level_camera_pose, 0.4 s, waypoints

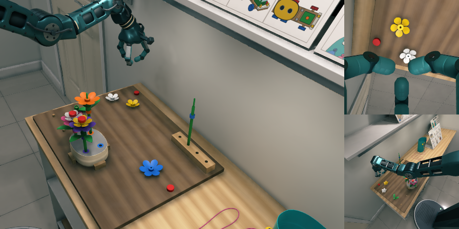R -114 609 1121, 0 100 0, -92 0 -38, 19, tips 0 -18 136, 16 9 136, -15 9 136. Base. Camera 1634, 4 61 80, 100 -7 0
R472652530500600500408500462019t500500500i500500500m500500500 B500500500

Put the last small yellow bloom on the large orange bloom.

R472677530t500501500
